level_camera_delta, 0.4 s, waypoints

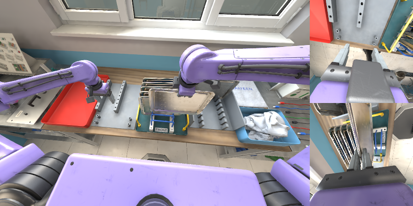R 116 370 288, 3 95 31, -8 31 -95, 11. L -277 490 325, 0 100 0, 100 0 -9, 70. Base. Head 5 58. Camera 1530, 0 85 53, 100 0 0

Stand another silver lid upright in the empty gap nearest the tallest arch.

R437538505500499501489 L500500500500500500500 B499500500
